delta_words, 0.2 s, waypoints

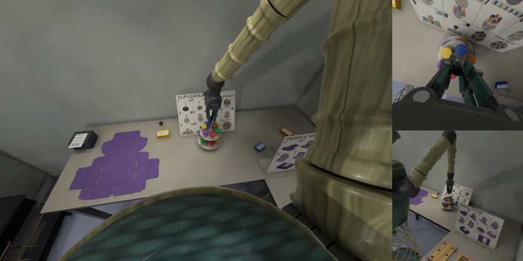R 90 546 573, 0 100 0, 98 0 20, 19. Base. Camera 781, 0 76 65, 100 0 0

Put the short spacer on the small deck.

R right 4 down 14 near 14 close 5
